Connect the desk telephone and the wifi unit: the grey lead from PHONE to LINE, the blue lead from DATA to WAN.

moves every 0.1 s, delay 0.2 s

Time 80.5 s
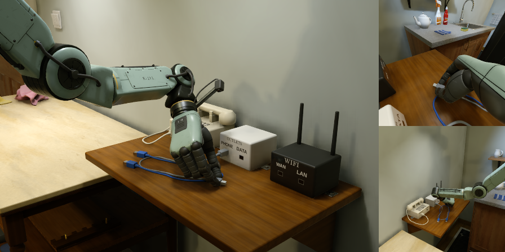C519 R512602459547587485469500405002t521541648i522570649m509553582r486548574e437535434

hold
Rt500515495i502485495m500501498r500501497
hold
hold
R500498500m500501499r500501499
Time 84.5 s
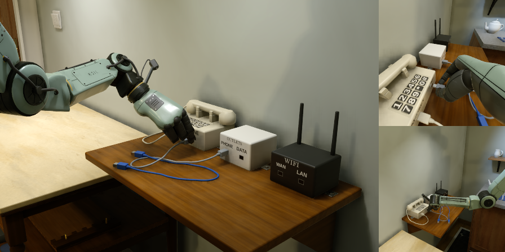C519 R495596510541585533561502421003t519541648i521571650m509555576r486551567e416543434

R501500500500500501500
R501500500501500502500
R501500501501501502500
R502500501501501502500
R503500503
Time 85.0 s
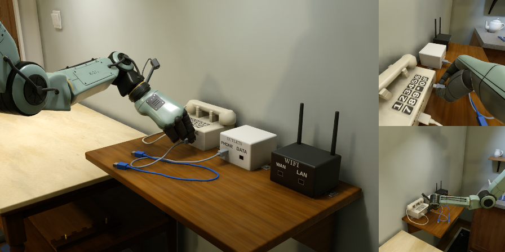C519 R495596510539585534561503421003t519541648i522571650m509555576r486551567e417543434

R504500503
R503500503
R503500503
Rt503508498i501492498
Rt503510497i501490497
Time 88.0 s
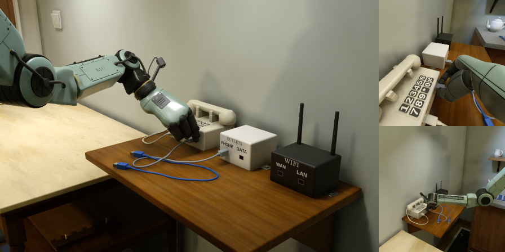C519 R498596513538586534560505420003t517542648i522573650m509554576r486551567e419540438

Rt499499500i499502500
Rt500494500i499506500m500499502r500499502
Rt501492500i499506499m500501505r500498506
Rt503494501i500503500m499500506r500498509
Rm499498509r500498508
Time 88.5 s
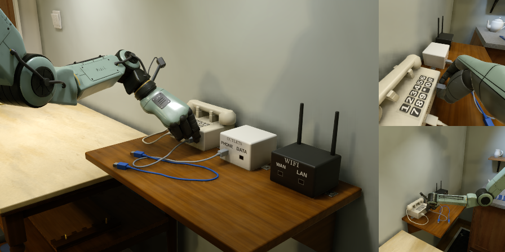C519 R498596513538586534560505420009t516538647i520578650m509554577r486551568e419540438

Ri500499500m500498507r500499506
Rm500500503
Rm500500503r500500502
hold
R500499500
R500497499m500500501
R499494499t501499500
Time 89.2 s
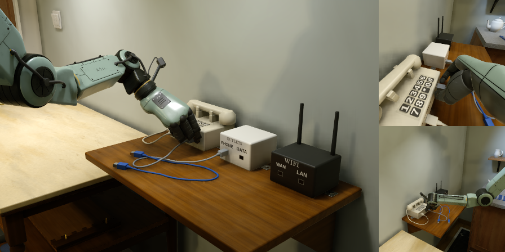C519 R498596513538586534560505420013t519534648i520579650m508552588r486548579e419540438

R497491498499498502500
R495488497499495504500t500499500
R493489495497490508500
R492493495496485512500
R491497495496480515500
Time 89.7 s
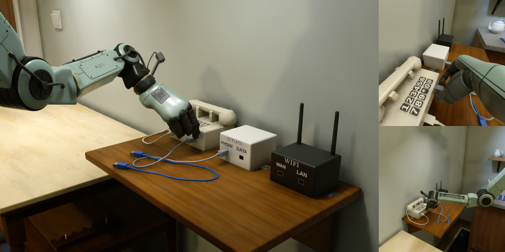C519 R497592512534587535563506423014t520533649i520579650m508552589r486548579e419541436

R490501494496476516500
R490502494497474515500
R489503495499473514500
R488502495501472512500
R487503494503472510500
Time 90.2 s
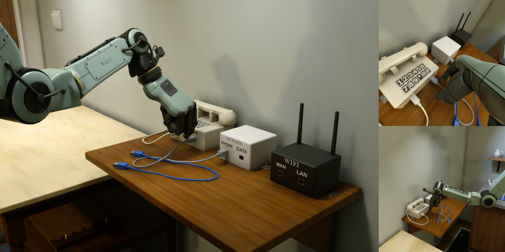C519 R490591509496594533585521452014t519532648i520579650m508552589r486548579e421545428

R487504494505472507500
R487503495506471506500
R486503495508471504500
R485504494510472501500
R484504494512473499500
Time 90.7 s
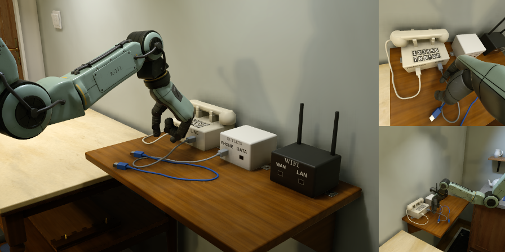C519 R481592506463589526593537504014t519532648i520579650m508552589r486548579e422548419

R484503494513473497500
R484503493514474494500
R484503493515476492500
R484504494515479491500
R486503495514482491500
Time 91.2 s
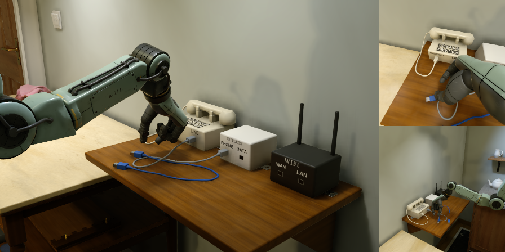C519 R472594502454586522577526558014t519532648i520579650m508552589r486548579e418553407

R490502496510488493500
R494502497506493496500
R497501498503496498500
hold
hold
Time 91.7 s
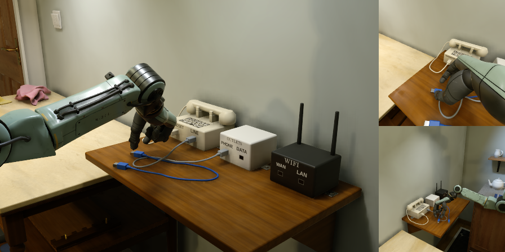C519 R465595500459587528558500582014t519532648i520579650m508552589r486548579e411556399

R500504500
R499507501
R499511501
R500513501t500501500i500499500
R500511500t500502500i500498500
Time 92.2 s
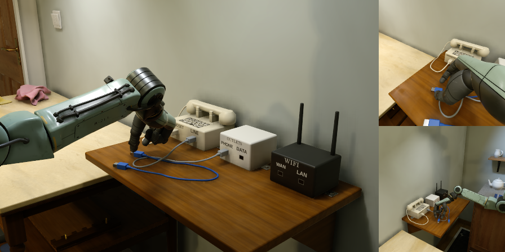C519 R465597500459587528557500582014t519532648i520579650m508552589r486548579e411556399

R499508500t501507499i501494499m500500498r500500498
R500505500t500502500i500498500m500500501r500500501
Rt500503500i500497500r500500501
R500502500m500500501r500500501
Rt499508498i501492498m500500497r500500497
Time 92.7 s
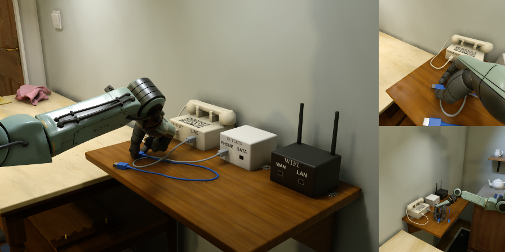C519 R465602500459587529557500582008t520537648i521575650m508552588r486548579e411556399

Rt500514496i502487496m500499496r500500496
Rt500516495i502486495m500500496
Rm500500496r500500496
Rm500500496
Rm500500496r500500497
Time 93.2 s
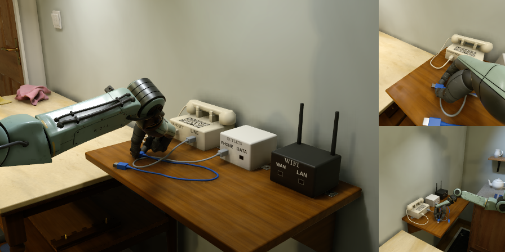C519 R465602500459587528557500582001t521540648i522571649m508552586r486548576e411556399

Ri502487496m500500496r500501497
Rm500500496r500501497
hold
Rt500515496m500501497r500501497
hold
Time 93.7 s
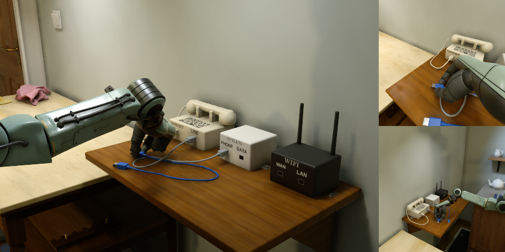C519 R465602500459587528557500582001t521541647i522570649m508552579r486549571e411556399

R500501500
Ri502486495m500501499r500502499
hold
R500498500500501500500
R499495499500502500500
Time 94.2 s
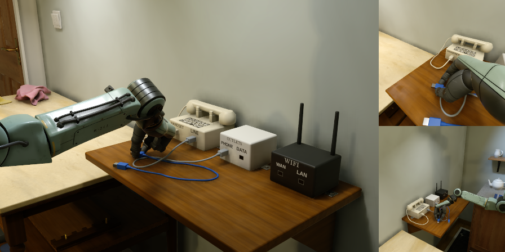C519 R465602500459587528557500582002t521541648i521571649m508554576r486551568e411556399

R498489497500505500500t500509497i501491497
R497483494500509500500t500504499i501496499
R496481490500514500500t500505498i501495498
R497481488501517500500t500508498i501493498
R500485487501518500500t501510497i501490497
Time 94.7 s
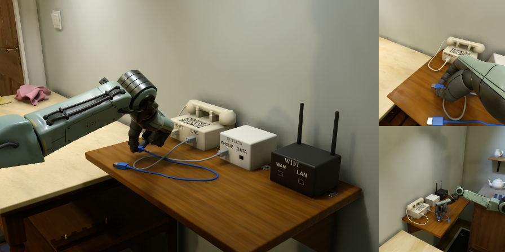C519 R464595497464587534569500573003t520540648i522571649m508554576r486552567e405557394

R505489487500518500500t501511497i502489497
R510495486500518500500t501513496i502487496
R514498485500519500500t501515495i502486495
R516499486500519499500
R517500486499519499500i503485495
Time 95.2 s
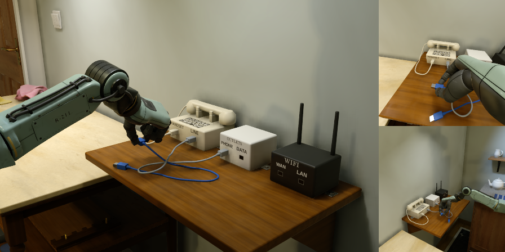C519 R469590490478586546590500544002t520541648i521571649m508554576r486552567e397558386

R517500487499519500500t502515496
R518499488500519500500
R519500488500518499500
R519500488499518499500
R520500489499519500500
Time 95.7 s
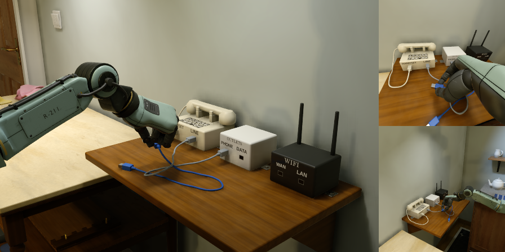C519 R479589484494586550599499512002t521541648i522571649m508554576r486552567e396558385

R522499491500519500500
R523499492500519499500
R523500492499519499500
R524499494499519500500
R525500494500519500500
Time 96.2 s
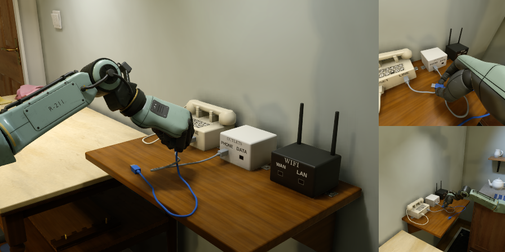C519 R491589478513586549597499476002t521541648i522571650m508554576r486552567e398558388

R526499495500519499500
R527499495499519499500
R527499496499519500500
R527500496499518500500
R525503498500517500500
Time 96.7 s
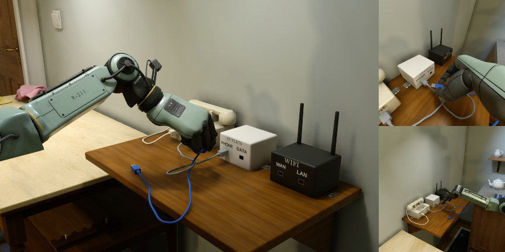C519 R507588475530586541582498443002t521541648i522571650m508554576r486552567e407556399

R522507499500516500500
R517511499499514499500t503515495
R512514500499512500500
R508513502500508500500
R506510501500505500500
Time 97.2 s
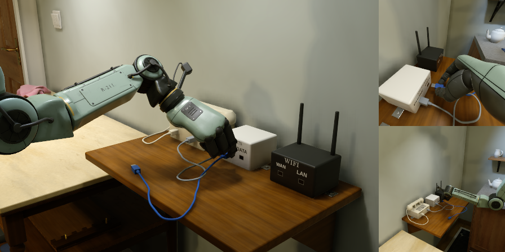C519 R519593473542586530561498421002t521541648i522571649m508554576r486552567e418552412

R503506500500503500500t501512496i501487496
R501502500t501507498i500493498
Rt501505498i500494498
hold
R500500500i501494498
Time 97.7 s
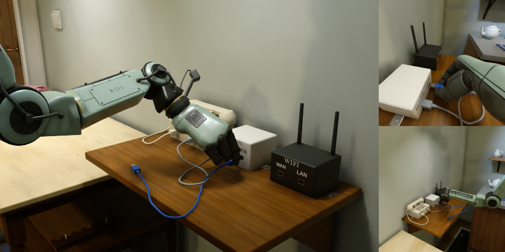C519 R522596474544586527555498416002t522541648i521571650m508554576r486552567e422549416

Rt500506499
hold
R501500501498499500500
R501499501497498500500
R502499502497497499500
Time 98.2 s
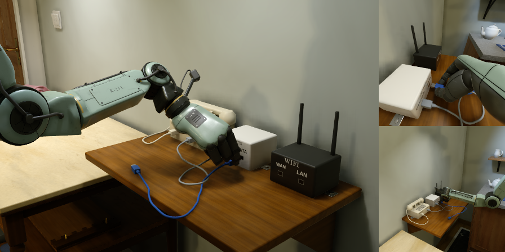C519 R522596474544586527555498417003t522540648i521571649m508554576r486552567e422549416

R503499503497497499500
R504499503498498500500
R505500503499499500500
R504500503
R502500502
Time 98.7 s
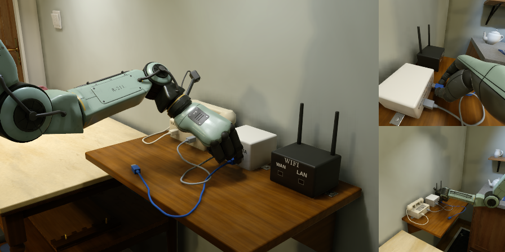C519 R523596475543587524559493419003t522540649i521571649m508554576r486552567e423549417

Rt501508498i501492498
Rt502510497i502490497
Rt502512496i502488496
Rt502513496i502487496
Rt503517494i503482493
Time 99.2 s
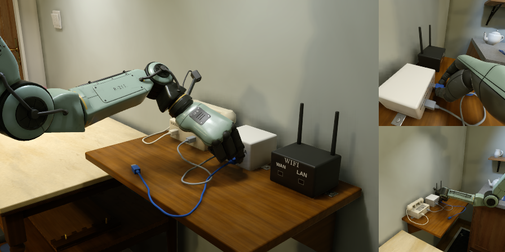C519 R524596476543587524559493419002t521541648i522571650m508554576r486552567e423548418

R502500503500502500500t504526490i505474489
R503500504500505500500t504527489i505473488
R503501506501508499500
R504502508501509498500i505473488
R506501508501508499500t504526490i504472488
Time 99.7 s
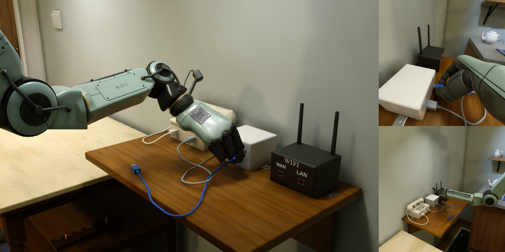C519 R524596476545587522554493416001t520542648i522571649m508554576r486552567e425547420

R506501509502507499500
R507502509502507498500
R508502509502505498500
R507502509501502499500t505525490
R505502506
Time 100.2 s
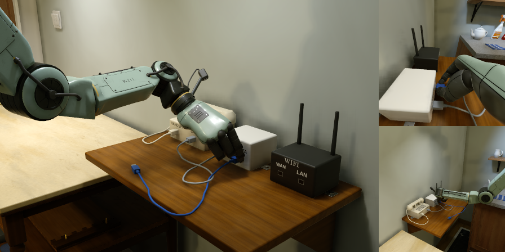C519 R526596478550585517541494409000t518544647i522572650m508554576r486552567e429542427

R505502506501500500500
hold
hold
R502502501499492501500
R500502497498485502500
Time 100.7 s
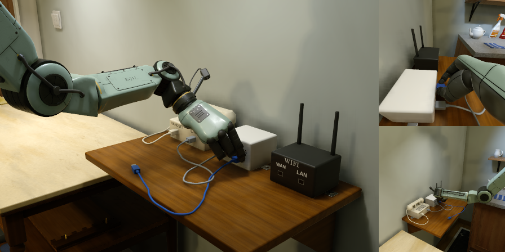C519 R526596479551585516539494408000t516545647i522573650m508554576r486552567e430541429

R499501495498485502500
R499500495499488502500t502519493i503478491
R500500497499493501500t500507498i501493498
R500500499t498501499i500501500
R500500500t498501499
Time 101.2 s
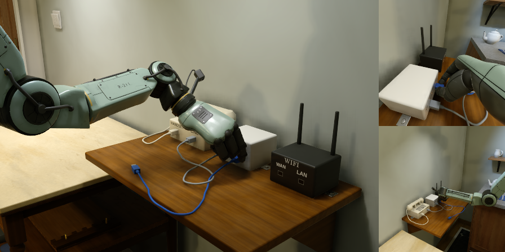C519 R526596477543587524558493419001t520543648i521572650m508554576r486552567e425547421

Rt498501499i500501500
Rt499501500i500501500
Rt499499500i500503500
Rt499494500i499505500m500499503r500499503
Rt500492500i499504500m500499505r500497507
Rm500499509r500497508
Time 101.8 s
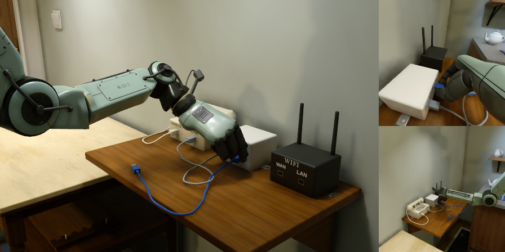C519 R526596477543587524559493419005t519541648i521575650m508554576r486552567e425547420

Rt501497501r500498507
Rt501500501m499501505r500500505
Rm499500503r500500503
Rm500500503r500500502
hold
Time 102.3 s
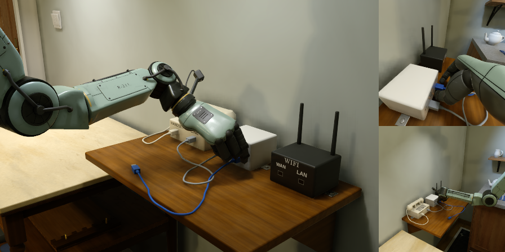C519 R526596477543587524559493419014t519533649i521579650m508553585r486548578e425547420

Rm500500502
R500497499
R498493499t500499500m500500501
R494489498500498500500
R490487498500495501500
R484491498501490501500
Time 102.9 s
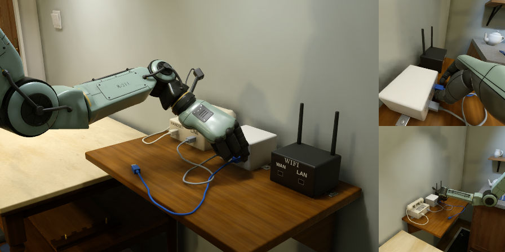C519 R525594477543587524559493419013t519533649i521579650m508552589r486548580e425547420

R478496497501486501500
R474499497500483500500
R473501498500482500500
R473503498501481501500
R473503499501481501500
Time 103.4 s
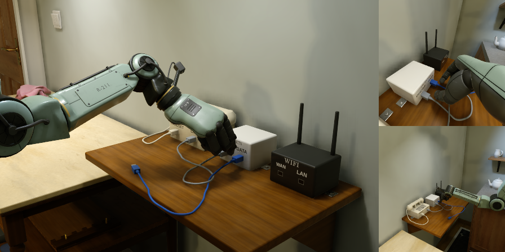C519 R515590476536587533575494434014t519533649i521579650m508552589r486548580e415553409

R473503499501482501500
R472503499501481501500
R473503499501481501500
R473503499501481501500
R473503499501481502500
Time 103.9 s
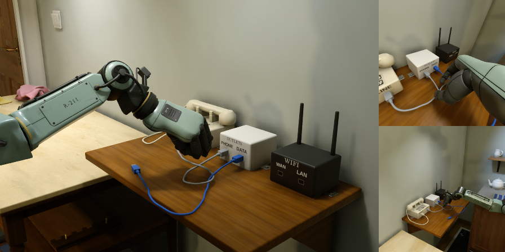C519 R499592476521588544593496465014t519533649i521579650m508552589r486548580e402558393

R473503499501481502500
R473503499501482501500
R473503499501482501500
R473503500501481502500
R474503500501481502500
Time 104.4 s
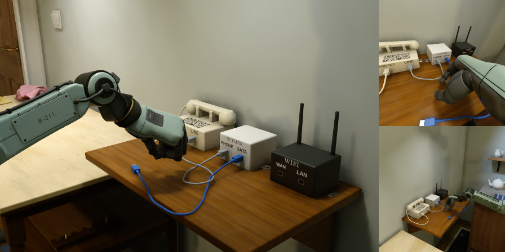C519 R481594475500587549600498504014t519533649i521579650m508552589r486548580e391558380

R476503500501483501500
R479502500501485501500
R484502500500489501500
R491501500500494501500
R496501500500497501500
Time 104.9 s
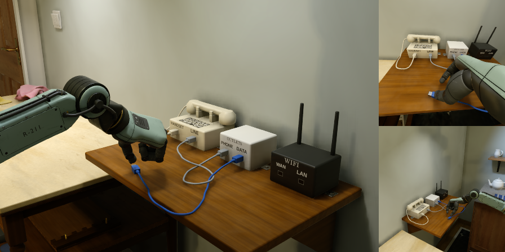C519 R468595475484587547594499533014t519533649i521579650m508552589r486548580e387557376

hold
hold
hold
R500503500
R500507500
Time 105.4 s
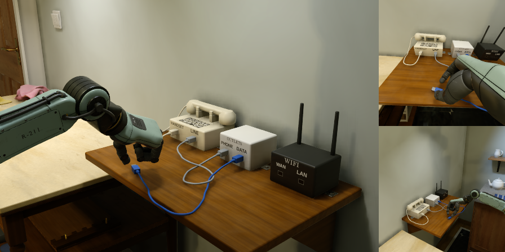C519 R465595475481587546592500539014t519533649i521579650m508552589r486548580e386557376

R500510500
R500513500t500502500i500498500
R500512500t500504499i500496499
R500508500t501508498i501493498m500500498r500500498
R500504500t500501500i500499500m500500501r500500501
